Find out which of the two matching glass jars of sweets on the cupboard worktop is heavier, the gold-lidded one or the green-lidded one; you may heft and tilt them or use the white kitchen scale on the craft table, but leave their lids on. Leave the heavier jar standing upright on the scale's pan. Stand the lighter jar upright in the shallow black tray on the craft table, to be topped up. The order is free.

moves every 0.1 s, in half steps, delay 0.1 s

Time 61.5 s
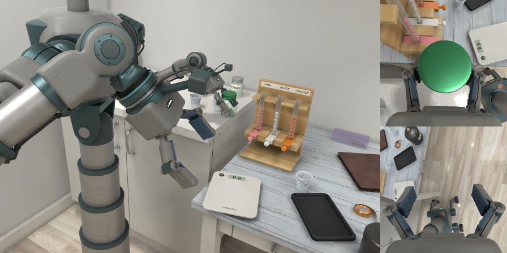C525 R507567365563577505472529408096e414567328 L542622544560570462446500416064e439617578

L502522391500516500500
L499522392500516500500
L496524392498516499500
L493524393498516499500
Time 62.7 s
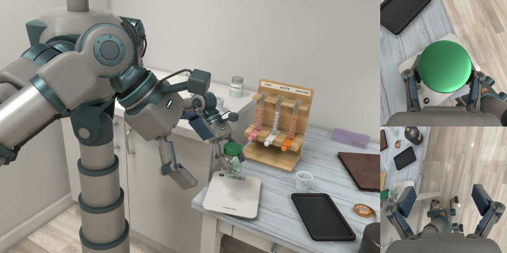C525 R507568364563577505472529408096e414567328 L538642475543570443420500440064e455633549

L491560448498508499500
L493554474
L495542492500502500500
L497522501
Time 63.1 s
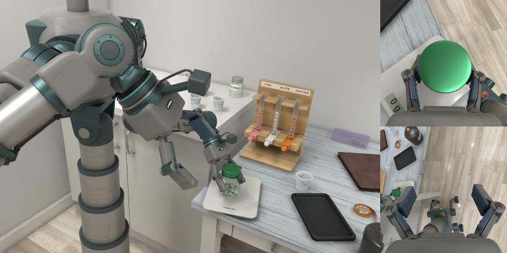C525 R507568364563577505472529408096e414567328 L537654467541570441418500443064e453634546

L499506502
hold
hold
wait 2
L499496504
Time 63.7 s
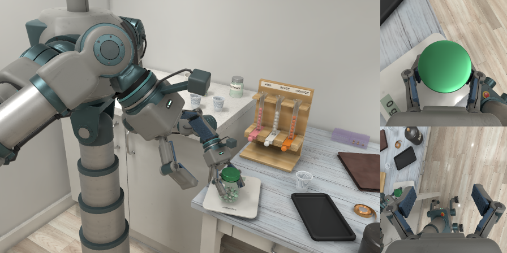C525 R507568364563577505472529408096e414567328 L537655467541570441418500443064e453634546

L498496506
hold
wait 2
L499498502
L501502503
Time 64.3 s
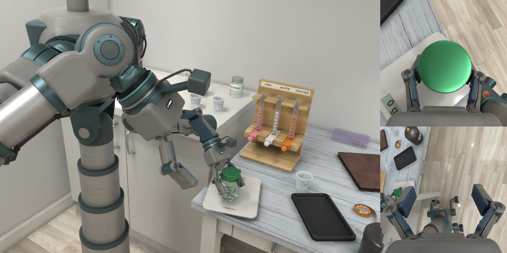C525 R507568364563577505472529408096e414567328 L537655468541570441418500443064e453634546

L499504502
L499504502
L499504502
L498504503
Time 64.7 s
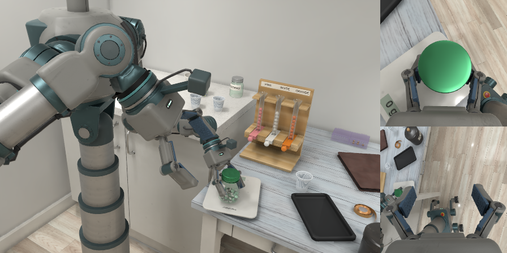C525 R507568364563577505472529408096e414567328 L537657468541570441418500443064e453634546

L498506503
L499508502
L499508502
L498496503
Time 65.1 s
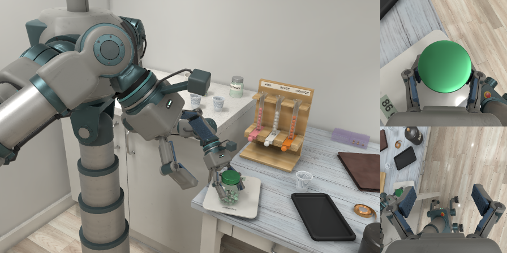C525 R507568364563577505472529408096e414567328 L537658468541570441418500443064e453633546

hold
hold
hold
hold
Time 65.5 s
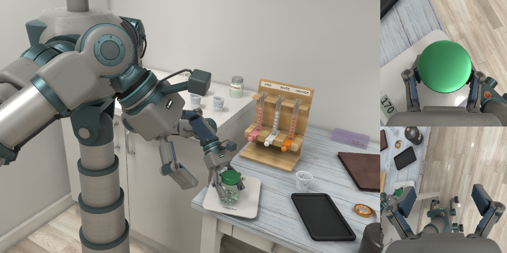C525 R507568364563577505472529408096e414567328 L537658468541570441418500443064e453633547

hold
L497498501500500500518
hold
hold
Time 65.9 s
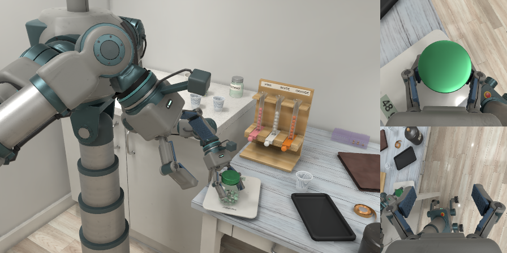C525 R507568364563577505472529408096e414567328 L537658468541570441418500443067e453633546

hold
hold
hold
L499496502498500499460
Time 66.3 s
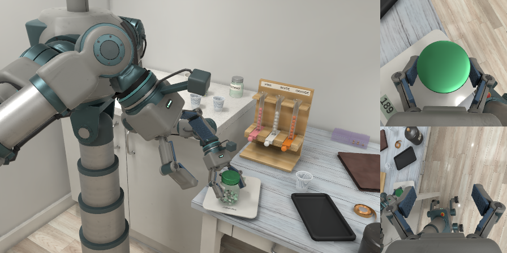C525 R507568364563577505472529408096e414567328 L537658468541570441418500443082e453633546

L499496502498500499460
L499498502500500500460
L499498502500500500460
L499498502500500500490
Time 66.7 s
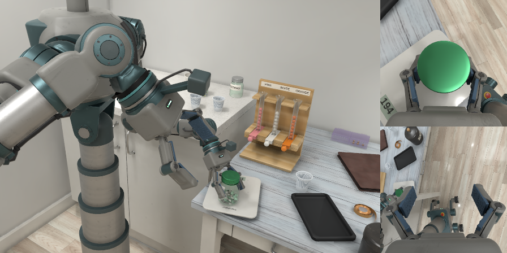C525 R507568364563577505472529408096e414567328 L537658468541570441418500443064e453633546

L499498502500500500490
L501486503500500500490
L503464502500498500500
L523444498500496500500
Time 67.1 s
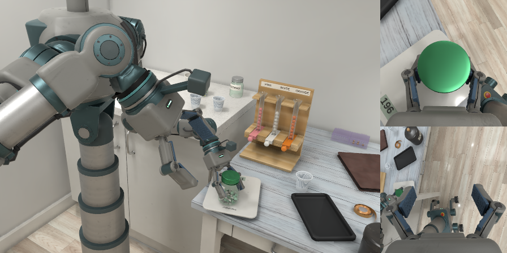C525 R507568364563577505472529408096e414567328 L537657468541570441418500443064e453634546

L551440495500494500500
L576452490500494500500
L591472488500494500500
L599486488
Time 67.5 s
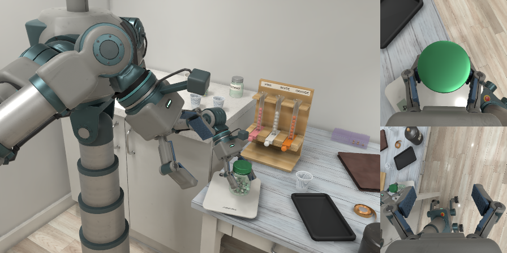C525 R507568364563577505472529408096e414567328 L547647466543570443420500440064e464633542

L599492488499496497500
L598494490499494497500e571482458
L598494490498494499500e569476457
L597494487500494500500e572470459
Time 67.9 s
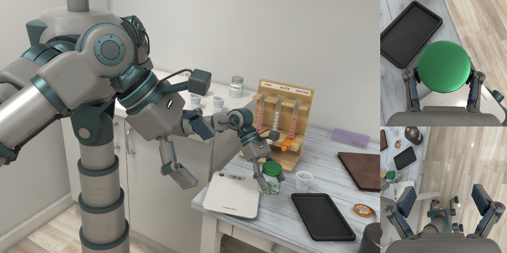C525 R507568364563577505472529408096e414567328 L572646462545570444422500438064e485628532

L599494488501494498500e574464460
L598496490501494498500e571458461
L598498490499494497500e570450459
L588510493499494497500e562450460
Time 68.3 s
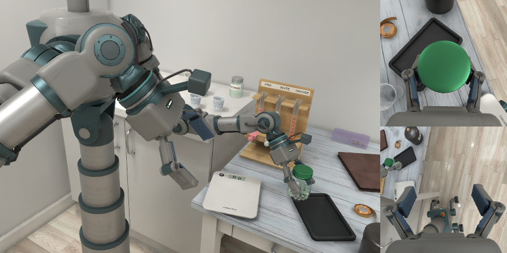C525 R507568364563577505472529408096e414567328 L591647459546570445424499435064e497622525

L570530495e550458463
L544542498501496498500
L521540501
L505528503
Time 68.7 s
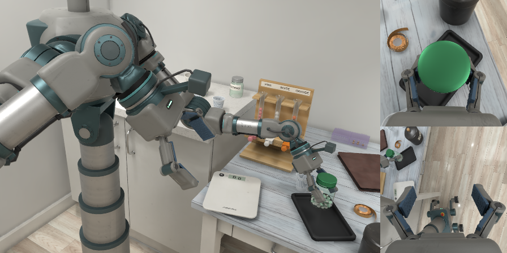C525 R507568364563577505472529408096e414567328 L608654457548570447426500433064e509612517

L498512503
hold
hold
L498498503
